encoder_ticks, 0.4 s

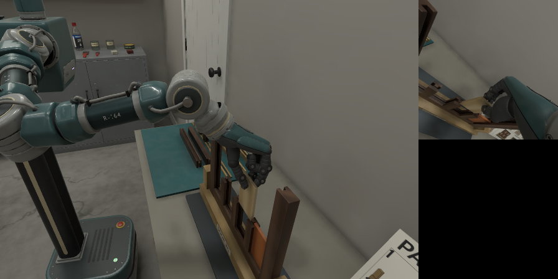R joints 48 71 -30 73 69 -62 -17, 585 -573 240, 7 -24 -97, 99 9 5, 1, tips 15 38 124, 24 53 126, 6 55 125, -10 43 56, -22 42 51. Torso joints 746. Base. Camera 425 -944 571, 17 85 -51, 98 -19 1
2590,2861,1705,2875,2828,1346,1852,1,15,38,124,24,53,126,6,55,125,-10,43,56,-22,42,51,746,0,0,2048

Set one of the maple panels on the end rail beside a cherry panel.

2557,2860,1704,2874,2831,1381,1855,0,18,52,119,22,44,122,6,49,123,-11,43,55,-21,41,52,746,0,0,2048
